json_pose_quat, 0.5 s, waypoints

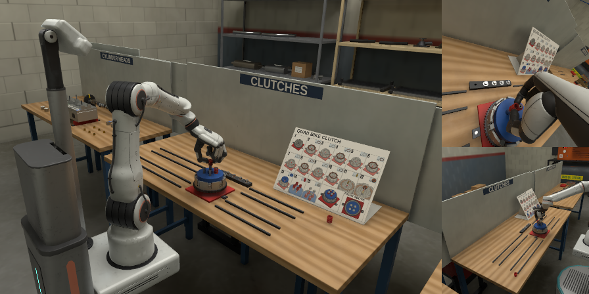R 542 155 122, -1 -1 -100, 75 -66 0, 4, tips 25 48 154, 26 83 156, 9 64 89, -14 61 80, -31 59 72. Base. Camera -380 -932 755, 62 69 -36, 75 -66 2
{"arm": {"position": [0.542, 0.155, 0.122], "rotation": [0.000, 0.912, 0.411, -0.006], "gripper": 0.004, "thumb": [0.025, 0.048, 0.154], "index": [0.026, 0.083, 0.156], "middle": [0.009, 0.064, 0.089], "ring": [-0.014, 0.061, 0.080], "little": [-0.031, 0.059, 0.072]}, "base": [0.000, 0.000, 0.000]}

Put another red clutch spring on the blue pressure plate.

{"arm": {"position": [0.543, 0.154, 0.120], "gripper": 0.000, "thumb": [0.025, 0.057, 0.150], "index": [0.027, 0.074, 0.151]}}
